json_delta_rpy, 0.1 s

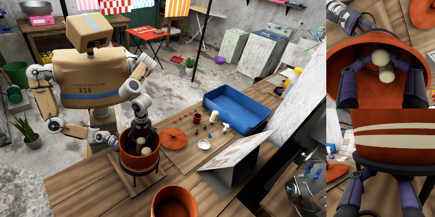R 483 162 107, 70 71 4, 71 -70 -2, 0, tips 0 -5 144, 0 9 146. L 500 177 225, 0 0 -100, 9 100 0, 41, tips 0 30 145, 0 -28 145. Base. Camera 1032 49 907, -70 30 -65, 32 94 9

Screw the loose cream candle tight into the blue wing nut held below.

{"left": {"position": {"x": -0.6, "y": -0.1, "z": -0.9}, "rotation": {"roll": 0.0, "pitch": -0.1, "yaw": -11.8}, "grip": 0.21, "thumb": {"thumb_x": 0.0, "thumb_y": 5.5, "thumb_z": 1.9}, "index": {"index_x": 0.0, "index_y": -8.0, "index_z": 3.8}}}
